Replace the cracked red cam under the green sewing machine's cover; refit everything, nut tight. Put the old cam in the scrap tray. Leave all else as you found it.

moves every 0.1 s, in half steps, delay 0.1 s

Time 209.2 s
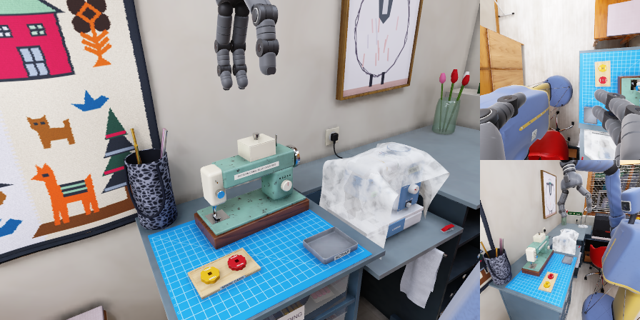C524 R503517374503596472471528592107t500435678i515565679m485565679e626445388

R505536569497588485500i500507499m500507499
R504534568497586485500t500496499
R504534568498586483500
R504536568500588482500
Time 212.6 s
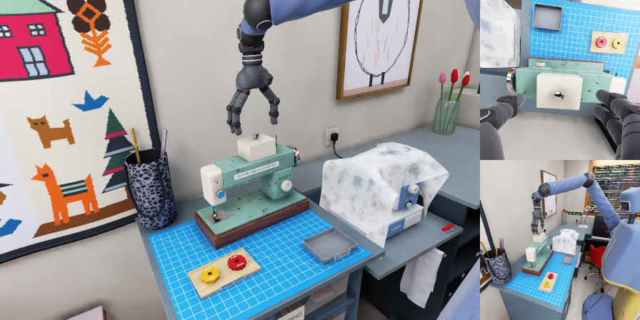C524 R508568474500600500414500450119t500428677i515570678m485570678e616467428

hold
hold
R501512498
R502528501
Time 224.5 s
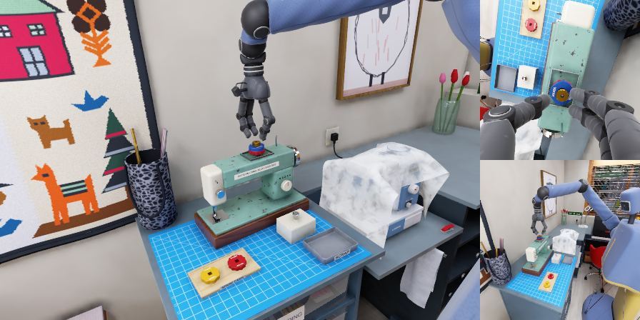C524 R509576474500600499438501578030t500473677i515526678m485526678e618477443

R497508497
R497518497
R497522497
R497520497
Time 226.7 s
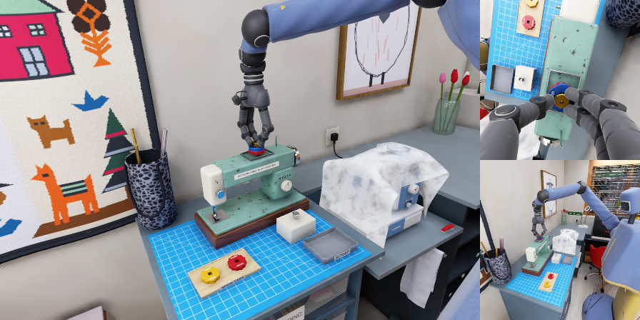C524 R509582475500600499438501578015t500480677i515517678m485517678e618481447

hold
R500498497503500500500
hold
R500498497502492501500
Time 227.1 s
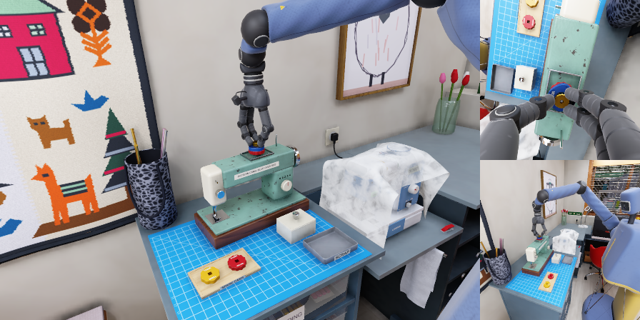C524 R509582475500600500438501578014t500480677i515517678m485517677e617481446

R498498499502454501500t500514495i500491497m500493498e496488486
R498498499502416501500t500515494i500490496m500491497
R498498499502400501500t500516494i500488496m500490497e492472465
R498498499502396501500t500518493i500487495m500489496
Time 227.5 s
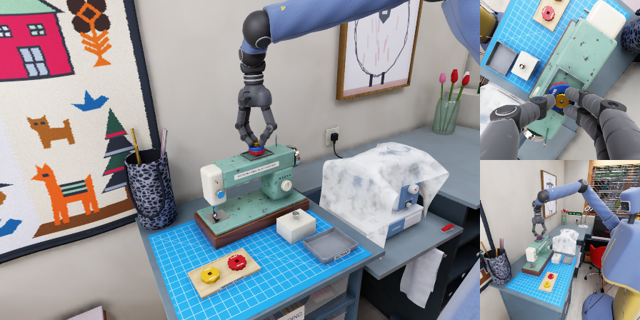C524 R509582475500600500411500545013t500481676i515517678m485517677e617478443

R498498499502394501500e490474461
R498498499500394500500
R497498500500394500500e486476460
R496496499500392503500
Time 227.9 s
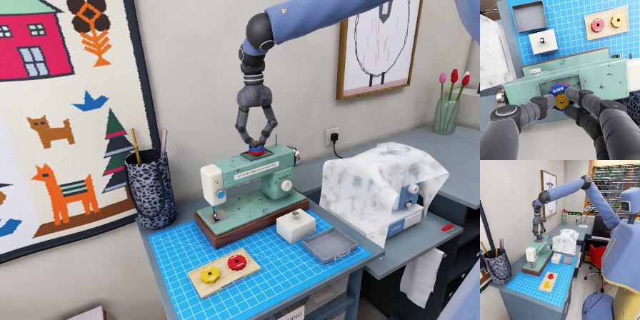C524 R509582475501600500406501465013t500481676i515517678m485517678e615471434

R497498497500392503500e486480460
R497496497502392501500
R497496497502392501500
R497498497500392500500e478486461
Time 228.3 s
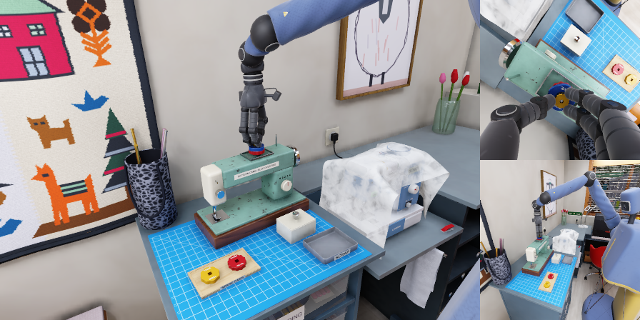C524 R508582476500600500463500407013t500481677i515517678m485517678e613465423

R497496497500396500500
R497496495500402500500
R497496495499406502500e494502495
R498496496499408502500e500506510
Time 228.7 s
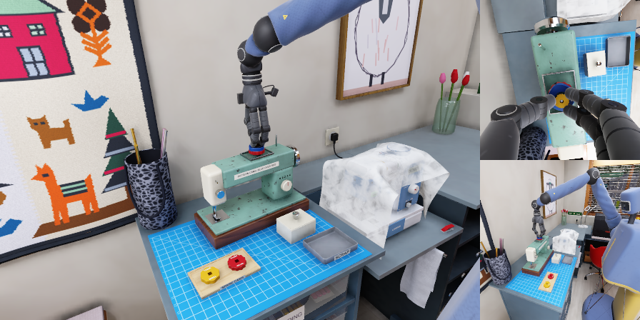C524 R508582476501600500539500408013t500481677i515517678m485517678e608462414

R498498496499406502500e498506509
R498496496502406501500i500486494e496504505
R499496494502408501500e496504505
R499498494500408500500e496504505
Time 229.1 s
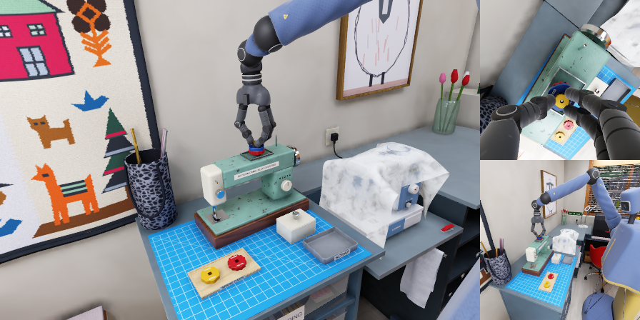C524 R508582475500600500590500457013t500482677i515517678m485517678e609462414

R498496496500406500500e493506505
R499496494500406500500e496504505
R501496496500406500500e496504505
R501496496500406500500e496504505
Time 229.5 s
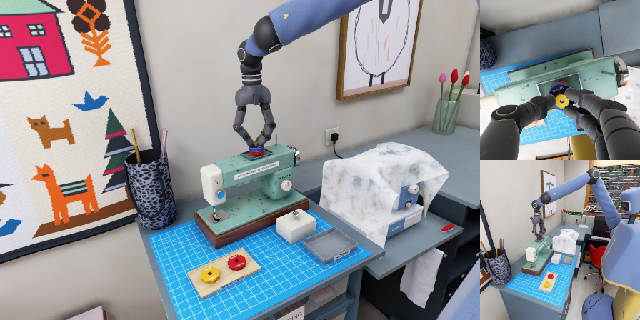C524 R508582475500600500596500528013t500482677i515517678m485517678e609462414

R501496496500406500500e495504503
R500496497500406500500e495504503
R500496497500406500500e496504505
R501496498500406500500t500515494i500487495m500490497e497504503
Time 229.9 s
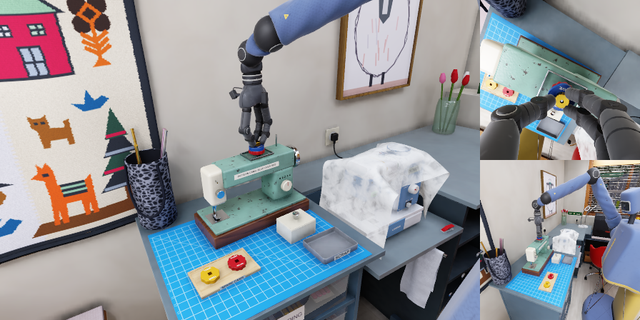C524 R508582475500600500553500585013t500482677i515517678m485517678e609462414

R500496497500432500500t500507497i500494498m500495498e498504506
R500496497500466500500t500499500i500501500m500501500
R498498499t500498500i500502500m500502500
R497498497500498500500t500498500i500503500m500503500
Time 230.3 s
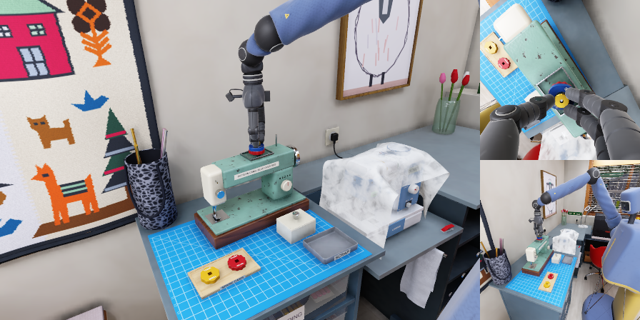C524 R508582475500600500514500599016t500480677i515518678m485518678e609461414

Rt500497500i500504500m500504500
R500498497t500495500i500505500m500505500
Ri500503500m500505500
Rt500498500i500502500m500503500
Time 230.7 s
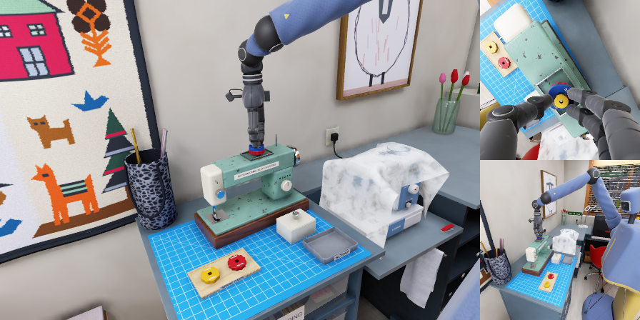C524 R508582475500600499513500599025t500475677i515523678m485522678e609461414

R498498496502526501500m500501500
R497498497500570500500
R498498499500598500500
R498498499501606498500
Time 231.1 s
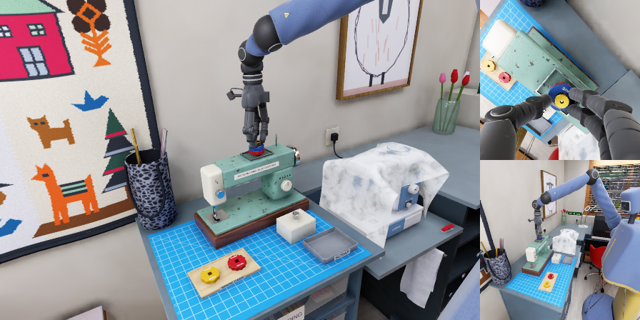C524 R508582475500600500547501588027t500474677i515524678m485524678e611462417

R498498499500608497500
R497498497500608500500
R497500497501608498500
R498498499501608498500
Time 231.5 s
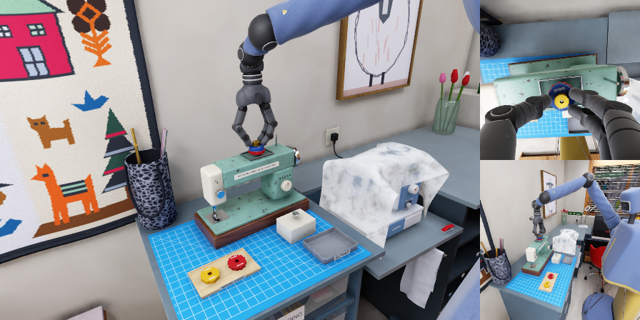C524 R508582475499600500597501524027t500474677i515524678m485524678e614467428

R498498499500606500500
R500498500498606499500
R500498500500606497500
R500500497500604497500
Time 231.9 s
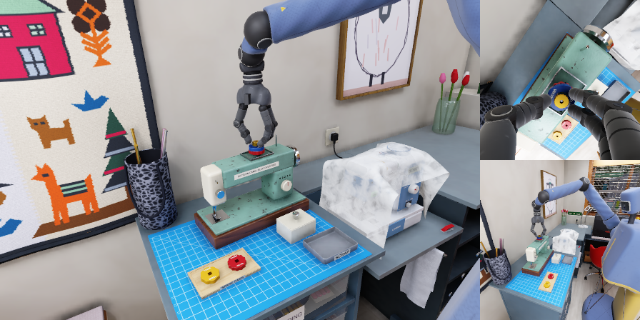C524 R508582476499600500583500445027t500474677i515524678m485524678e616474439

R500500497501602498500
R501498498501602498500e496534533
R501498496500602500500
R501498496498600499500
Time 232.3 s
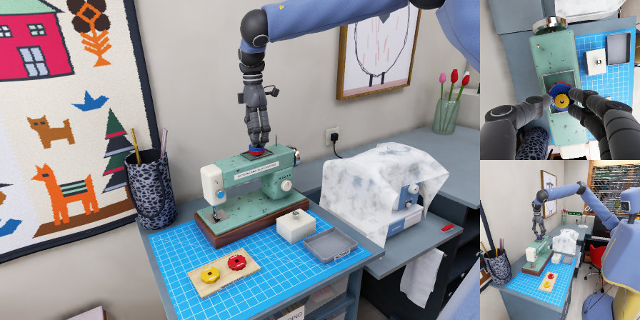C524 R508582476500600500518500402027t500474677i515524678m485524678e617481447

R503498497498598499500e493530525
R501500496500598497500
R499498494501598498500
R501500496501598498500e495530525
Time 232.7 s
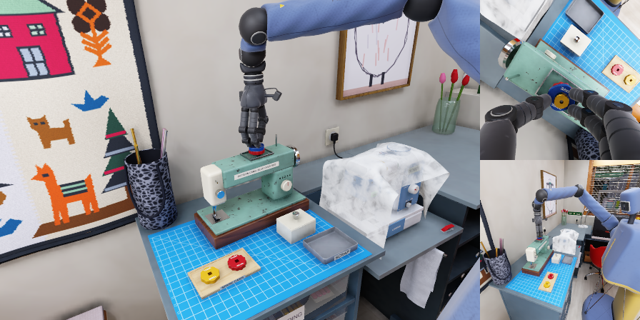C524 R509582476500600500446500416027t500474677i515524678m485524678e618488454

R501500496500598500500
R499498494500596500500e494526521
R499498494498596499500e491518511
R499498494498594499500e492510504
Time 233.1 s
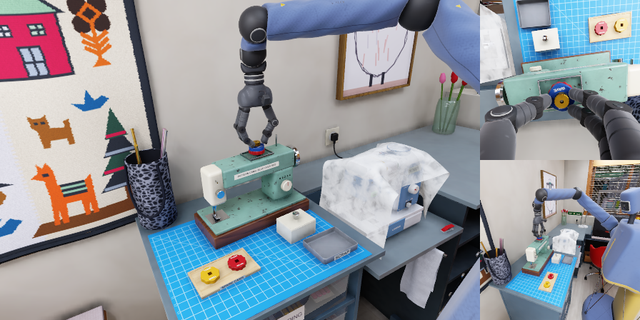C524 R509582475500600500403500476027t500474677i515524678m485524678e618493459

R499498494501594498500e494504501
R498498496501594498500e494504501
R497500495500594500500e494504501
R498500496500590500500t500504500i500498500m500498500e494504501
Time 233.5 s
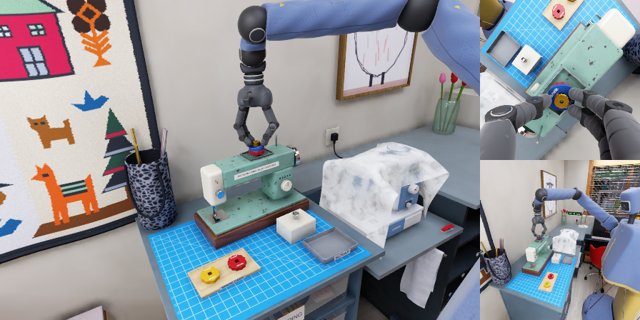C524 R509582475500600500412500547027t500474677i515524678m485524678e618494459

R498498496500564500500t500506499i500495500m500495500e496500499
R498498496500530500500e495496496
R500498497500510500500t500506500i500495500m500495500
R500500497t500501500i500495500m500495500
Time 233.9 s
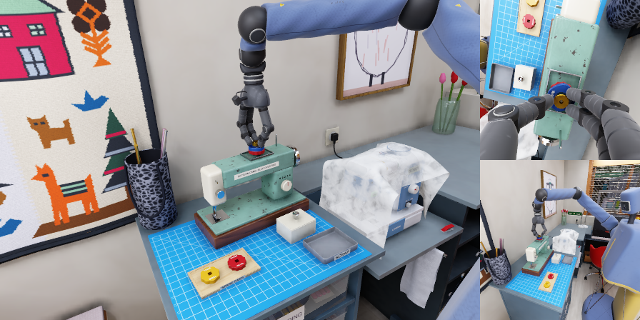C524 R509582475500600500437500578019t500479677i515519678m485520678e618493458

Rt500499500i500500501m500495500
Rt500503499i500499500m500499500
R498500496501498498500t500508497i500496498m500497498
R500500497500466500500t500513495i500493497m500495497e495480481
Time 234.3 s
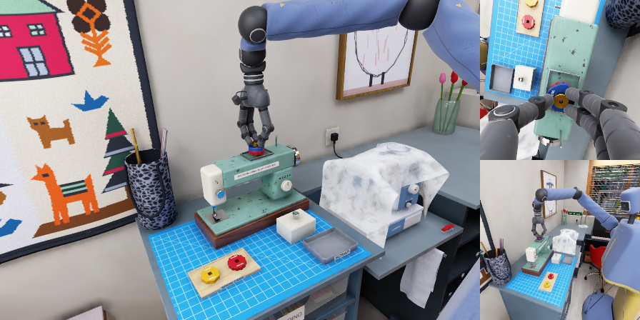C524 R509582475500600500437500578017t500478677i515518678m485518678e618493458

R500500497500426500500t500514495i500491497m500492497
R501498498502406501500
R500498500500400500500e499474476
R499498502500400500500
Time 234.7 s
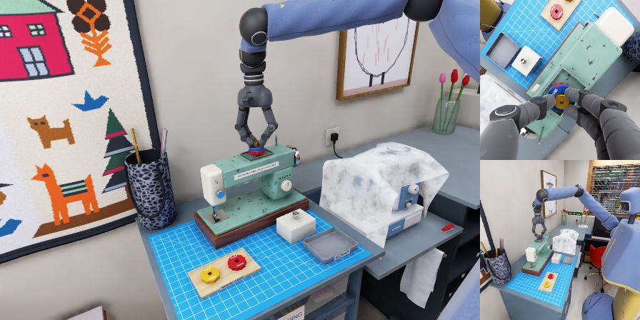C524 R509582475500600500406500533014t500481676i515517678m485518678e618488454

R497498500500400500500e494474472
R497498500502400501500
R497498500500400503500e494474469
R496498499499398502500
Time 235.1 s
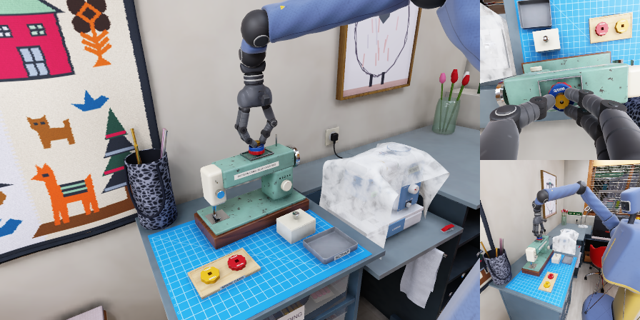C524 R509582476500600500410500457014t500481676i515517678m485518678e617481447

R496496499500398500500
R497498497502396501500
R495496496502396501500e492472462
R495496496502394501500
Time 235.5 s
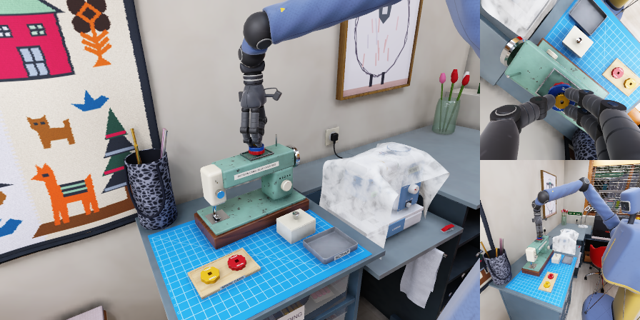C524 R509582476500600500467500406014t500481676i515517678m485518678e616475439

R495496496502392501500e486476457
R495496496499392502500
R497496495499392502500
R497496495502392501500e484478456
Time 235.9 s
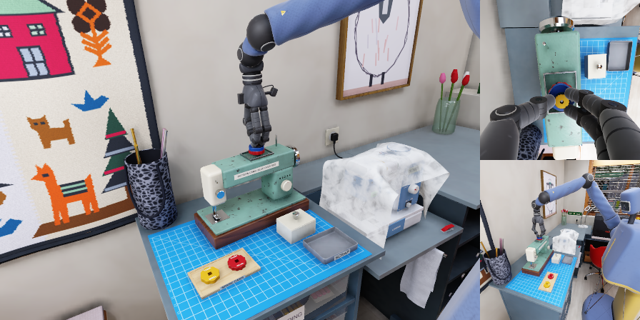C524 R508582476500600500548499412014t500481676i515517678m485518678e613468429

R498496493502392501500
R498496493500394500500
R499496494499400502500
R499496494499404502500
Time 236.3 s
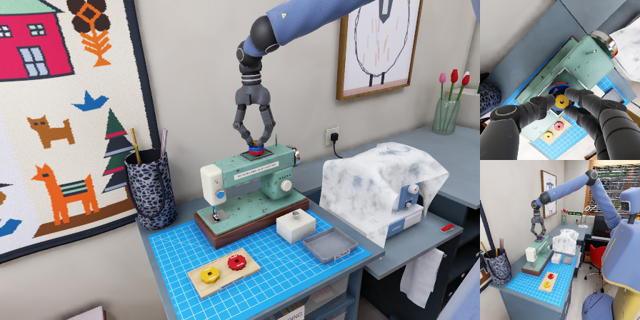C524 R507582475501600500597499476014t500481676i515517678m485518678e610463418

R501496496500406503500e490498487
R499496494502406501500e499502502
R501496496500406500500e499504507
R501496496500408500500e498504506
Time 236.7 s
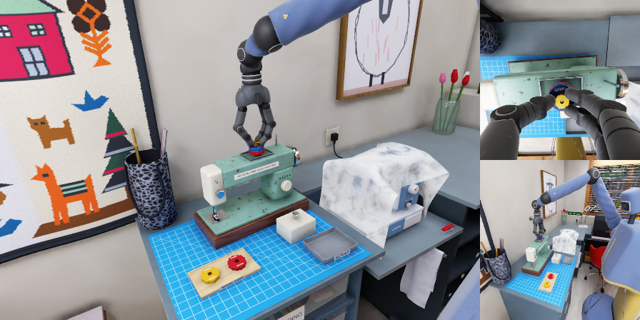C524 R507582475500600500588500547014t500481676i515517678m485518678e609462414

R501496496500406500500e498504506
R503496497500406500500e498504506
R503498497500410500500t500509496i500493497m500493497e498504506
R501496498500436500500t500504499i500497499m500497499
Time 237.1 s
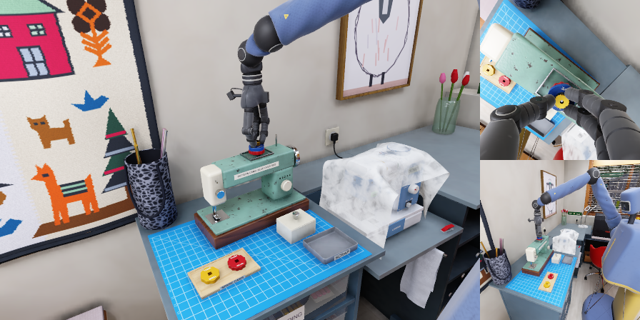C524 R508582474500600500535500593014t500481676i515517678m485518678e609462414

R501496498500470500500t500499500i500501500m500501500e497506510
R500496497500490500500t500499500i500502500m500502500
Rt500497500i500503500m500503500
R500498497t500497500i500504500m500504500
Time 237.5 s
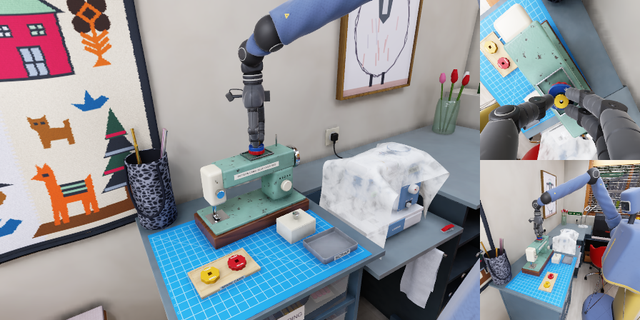C524 R508582475500600500513500599018t500478677i515519678m485519678e610461415

Rt500496499i500506500m500505500
Ri500504500m500503500
hold
R498498496500528500500
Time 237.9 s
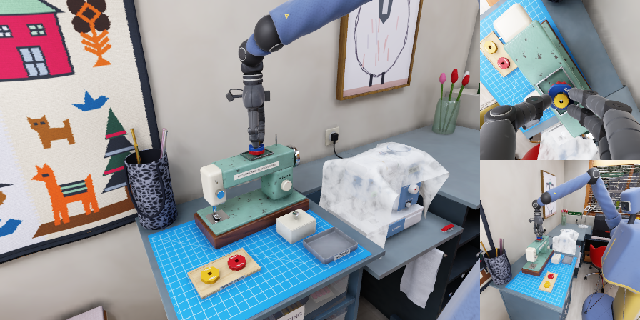C524 R508582475500600500514500599027t500475676i515524678m485524678e610461415

R497498497500574500500
R497498497500602500500t500500501
R498498499500608500500
R498498499500608500500
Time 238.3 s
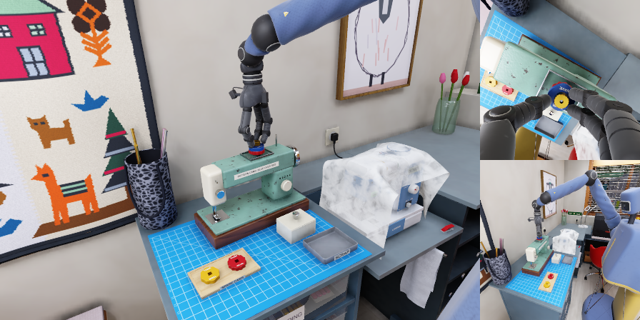C524 R508582475500600500566500575027t500474676i515524678m485524678e612464421

R497498497501608498500
R497498497500606497500
R498500499498606499500
R500500500500606500500
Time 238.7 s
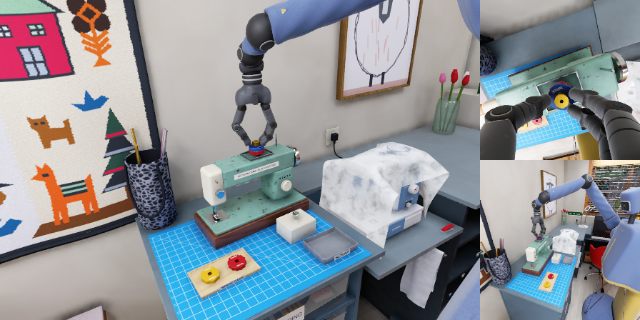C524 R508582475500600500600500502027t500474677i515524678m485524678e615469431

R500498500501608498500
R500498497500606497500e492532535
R500498497500604497500
R498498499501602498500
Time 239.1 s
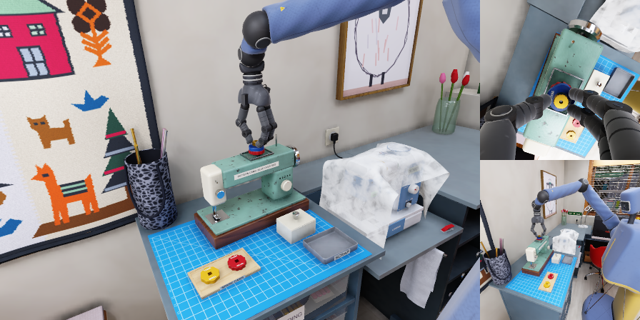C524 R508582476500600500569500427027t500474677i515524678m485524678e617476441

R501500498501602498500
R503500497500602500500e497532532
R501498496500598500500
R501498496498598499500
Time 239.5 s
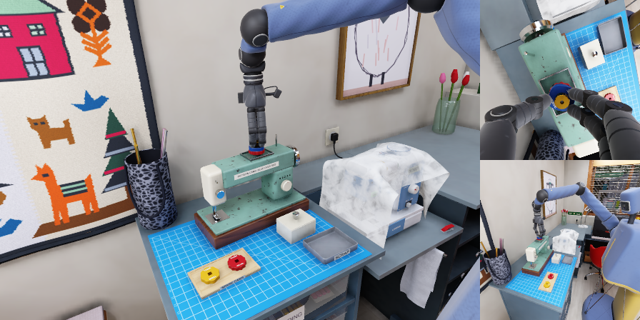C524 R508582476499600500497500400027t500474677i515524678m485524678e618483449

R501500496498598499500
R500500497501598498500e492530522
R501498496501598498500
R499498494498598499500
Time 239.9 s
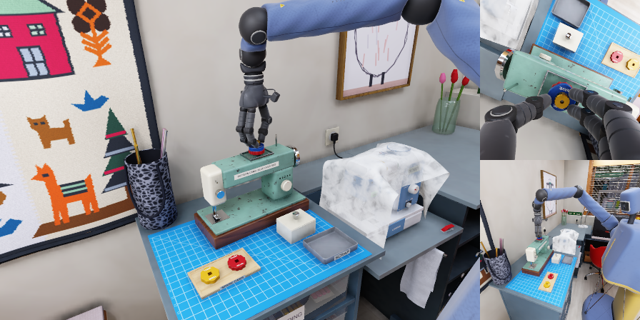C524 R509582476500600501429500430027t500474677i515524678m485524678e618490455

R499498494498596499500e493524518
R499500494501594498500e494512508
R499498494501594498500e495508503
R499498494500594500500e495506503
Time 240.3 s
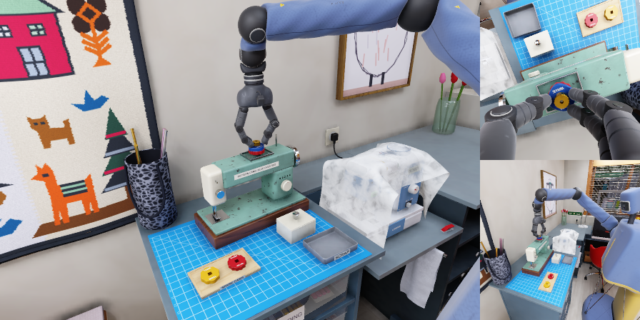C524 R509582475500600500400500496027t500474677i515524678m485524678e618494459

R498500496500594500500e496504502
R498498496500592500500e494504501
R497498495500590500500t500504499i500497500m500497500e494504501
R498500496500562500500t500506499i500495500m500496500e494500498
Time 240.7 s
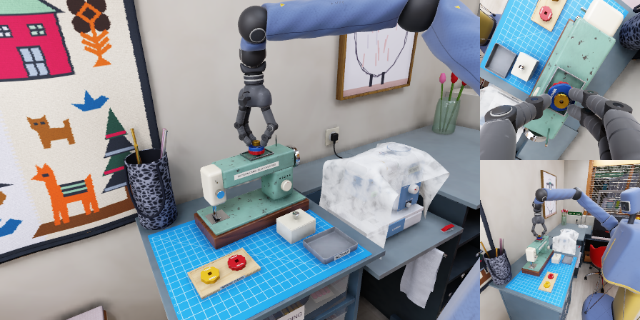C524 R509582475500600500422500563027t500474677i515523678m485524678e618494459

R498498496500528500500t500506500m500496500
Rt500505500i500496500m500496500e495496496
R500500497t500499500i500495500m500496500
R500500497500500500500i500501500m500496500
